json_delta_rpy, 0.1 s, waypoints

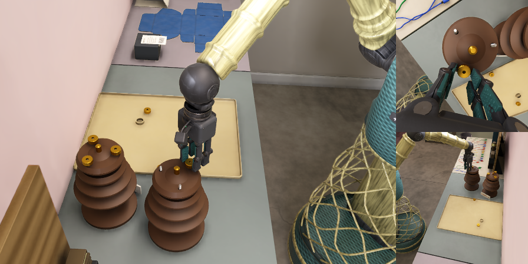R 850 -129 1065, 0 0 -100, 24 -97 0, 33. Base. Camera 1189 420 1765, -39 -62 -69, -87 49 5

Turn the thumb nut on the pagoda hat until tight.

{"arm": {"position": {"x": 3.7, "y": -5.7, "z": -0.3}, "rotation": {"roll": 0.0, "pitch": 0.0, "yaw": 29.5}}}
